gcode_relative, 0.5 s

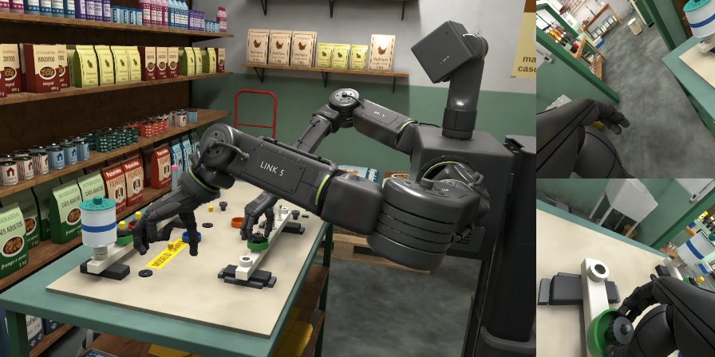R 498 -67 103, -2 -2 -100, 70 71 -3, 35, tips 13 15 104, 20 63 105, 5 63 105, -8 34 55, -18 33 50. L 529 409 265, 0 0 -100, -98 -21 0, 69, tips 13 2 105, 20 -80 105, 5 -80 105, -8 -33 55, -18 -33 50. Base. Camera 207 1061 598, 23 -93 -28, -97 -25 5

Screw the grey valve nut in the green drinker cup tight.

T1 G91 G1 X-0.5 Y0.5 Z0.4 A0.3 B-0.3 C43.0 S35.3
T2 G91 G1 X0.1 Y0.1 Z-0.1 A0.0 B0.0 C0.0 S69.0
